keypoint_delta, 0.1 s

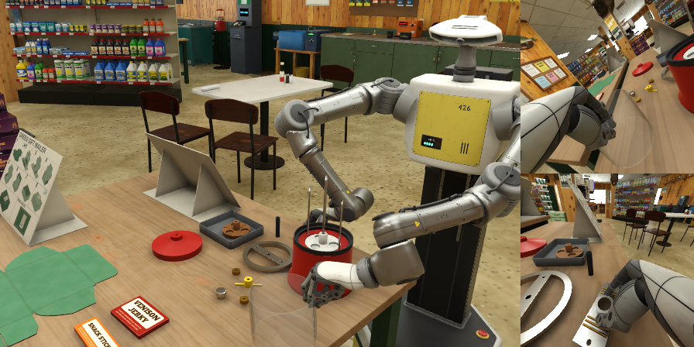R 160 772 1333, -49 85 -20, -38 0 93, 21, tips 14 24 134, 17 75 136, 7 47 80, -11 43 71. L 126 658 848, -34 93 12, 88 36 -31, 0, tips 17 -43 133, 26 -58 135, 7 -56 135, -11 -47 60. Base. Camera 794, 0 37 93, 100 0 0

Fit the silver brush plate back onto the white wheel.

R500500500494500516507500483t502521495i502483495m500500496r500500497 L501499500498501500498500500t496462479i495522488m498523483r500501500 B500500500
